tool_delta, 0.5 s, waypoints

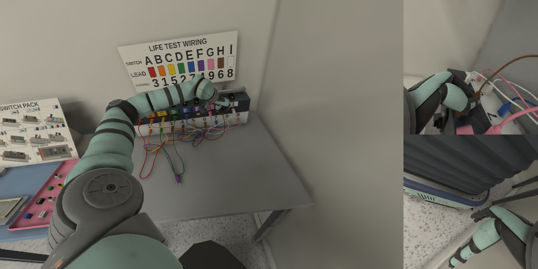R 218 965 -290, 19 88 -44, -23 47 85, 81, tips 13 -10 103, 18 89 104, 3 90 105. L 62 388 566, -5 92 38, -99 0 -12, 0, tips 15 -31 103, 14 -49 105, 6 -38 53. Base. Head 41 37. Camera 1347, -7 68 73, 99 10 0

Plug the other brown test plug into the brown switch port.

R500500499500500500500t500500500i500500500m500500500 L498500501500499499500t503466479i507534477m500500500 B500500500
